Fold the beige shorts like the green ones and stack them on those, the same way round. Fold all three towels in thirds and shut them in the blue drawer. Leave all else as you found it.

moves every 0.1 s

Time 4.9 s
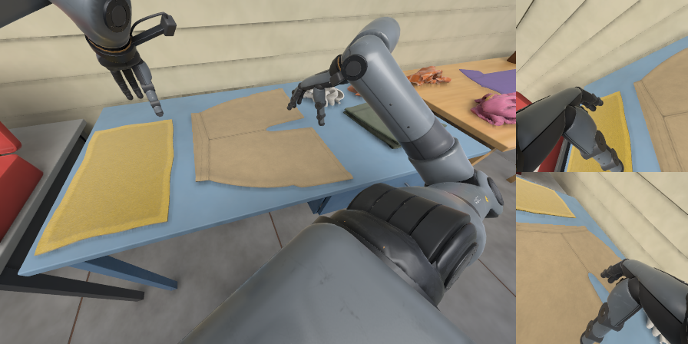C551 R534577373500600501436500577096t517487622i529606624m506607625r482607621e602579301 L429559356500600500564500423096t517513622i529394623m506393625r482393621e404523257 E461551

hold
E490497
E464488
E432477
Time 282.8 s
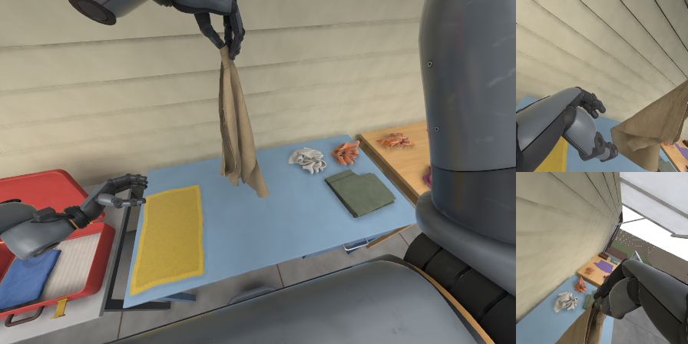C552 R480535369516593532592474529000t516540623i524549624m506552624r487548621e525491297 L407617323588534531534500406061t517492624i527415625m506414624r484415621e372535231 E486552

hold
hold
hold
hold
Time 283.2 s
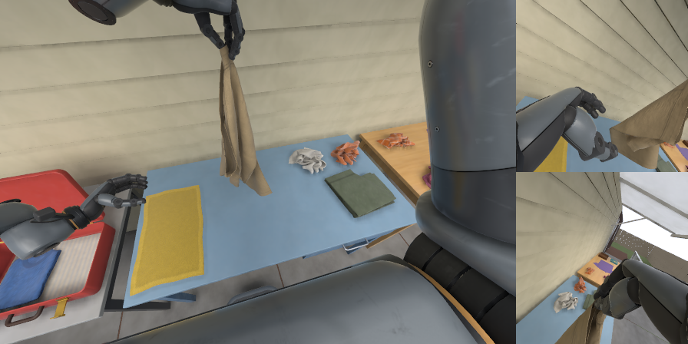C552 R480535369516593532592474529000t516540623i524549624m506552624r487548621e525491297 L407617323588534531534500406061t517492624i527415625m506414624r484415621e372535231 E486552

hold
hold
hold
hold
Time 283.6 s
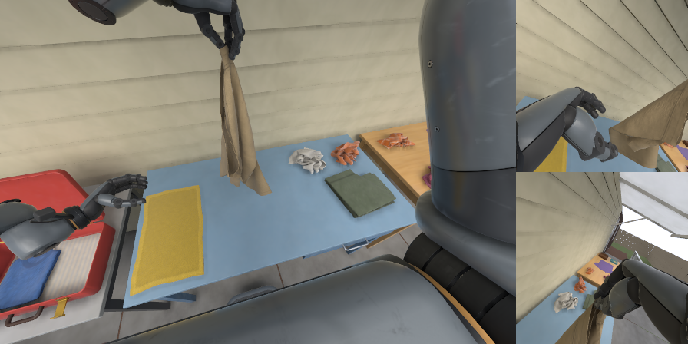C552 R480535369516593532592474529000t516540623i524549624m506552624r487548621e525491297 L407617323588534531534500406061t517492624i527415625m506414624r484415621e372535231 E486552

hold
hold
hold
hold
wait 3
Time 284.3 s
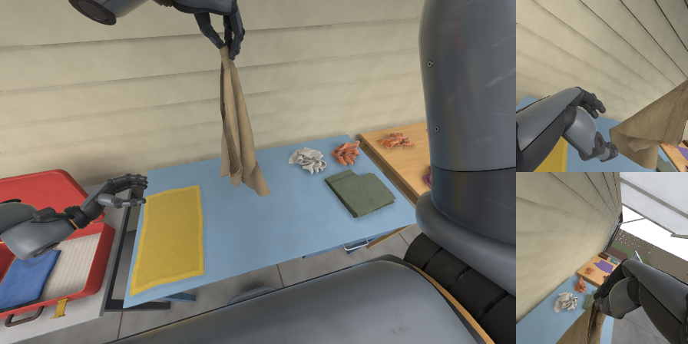C552 R480535369516593532592474529000t516540623i524549624m506552624r487548621e525491297 L407617323588534531534500406061t517492624i527415625m506414624r484415621e372535231 E486552

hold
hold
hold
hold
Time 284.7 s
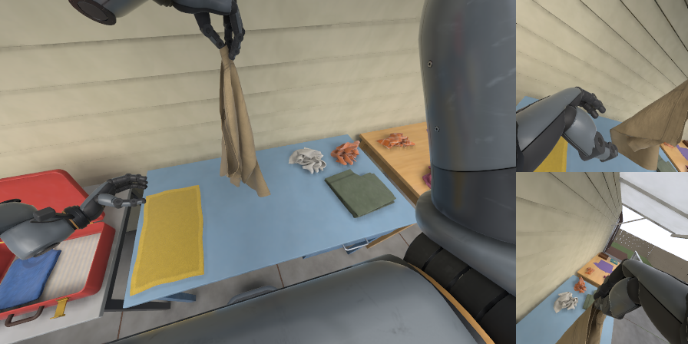C552 R480535369516593532592474529000t516540623i524549624m506552624r487548621e525491297 L407617323588534531534500406061t517492624i527415625m506414624r484415621e372535231 E486552

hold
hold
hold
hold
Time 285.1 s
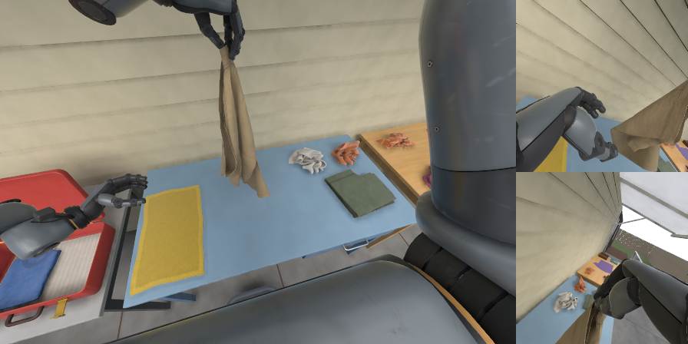C552 R480535369516593532592474529000t516540623i524549624m506552624r487548621e525491297 L407617323588534531534500406061t517492624i527415625m506414624r484415621e372535231 E486552

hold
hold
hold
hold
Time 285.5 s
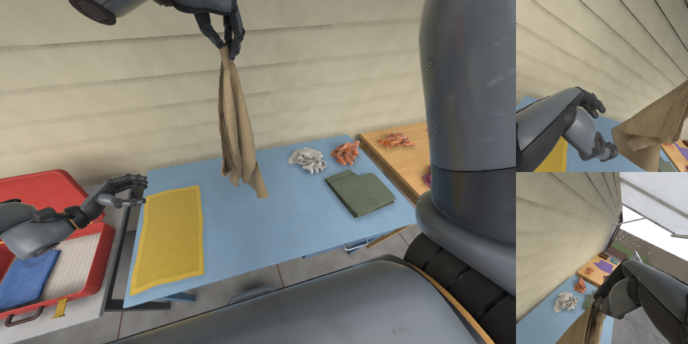C552 R480535369516593532592474529000t516540623i524549624m506552624r487548621e525491297 L407617323588534531534500406061t517492624i527415625m506414624r484415621e372535231 E486552

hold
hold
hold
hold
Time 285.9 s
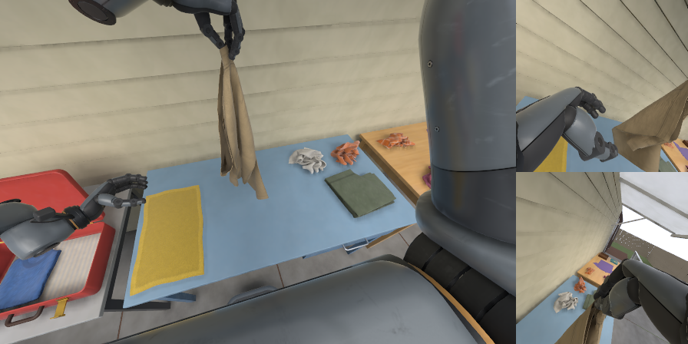C552 R480535369516593532592474529000t516540623i524549624m506552624r487548621e525491297 L407617323588534531534500406061t517492624i527415625m506414624r484415621e372535231 E486552

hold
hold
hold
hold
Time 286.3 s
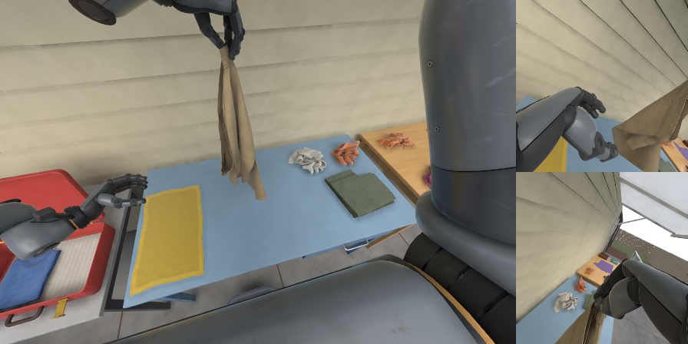C552 R480535369516593532592474529000t516540623i524549624m506552624r487548621e525491297 L407617323588534531534500406061t517492624i527415625m506414624r484415621e372535231 E486552

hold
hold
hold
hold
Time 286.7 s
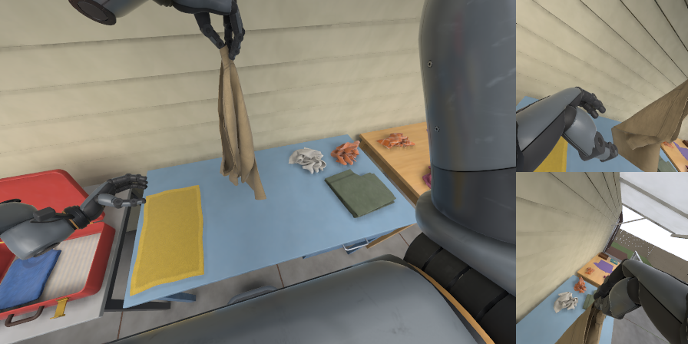C552 R480535369516593532592474529000t516540623i524549624m506552624r487548621e525491297 L407617323588534531534500406061t517492624i527415625m506414624r484415621e372535231 E486552

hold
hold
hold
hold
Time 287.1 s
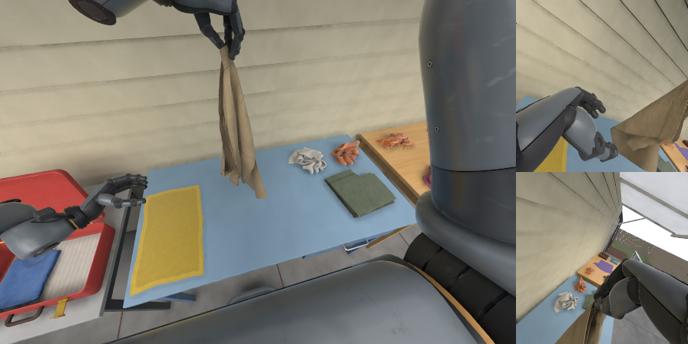C552 R480535369516593532592474529000t516540623i524549624m506552624r487548621e525491297 L407617323588534531534500406061t517492624i527415625m506414624r484415621e372535231 E486552

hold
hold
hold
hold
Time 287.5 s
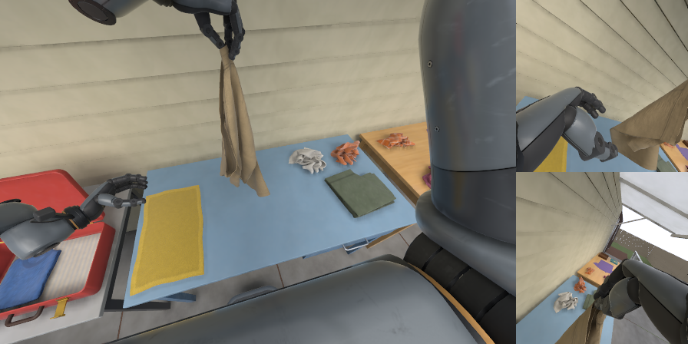C552 R480535369516593532592474529000t516540623i524549624m506552624r487548621e525491297 L407617323588534531534500406061t517492624i527415625m506414624r484415621e372535231 E486552

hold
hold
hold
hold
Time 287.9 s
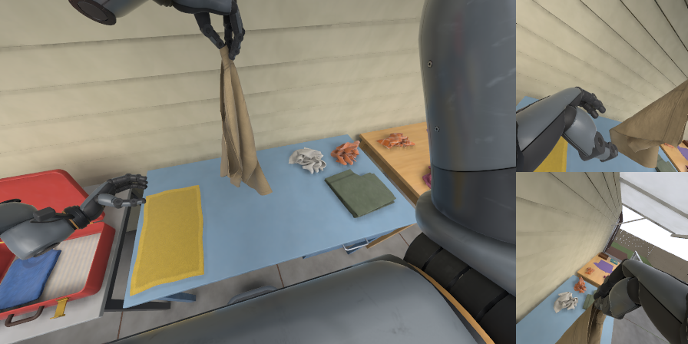C552 R480535369516593532592474529000t516540623i524549624m506552624r487548621e525491297 L407617323588534531534500406061t517492624i527415625m506414624r484415621e372535231 E486552

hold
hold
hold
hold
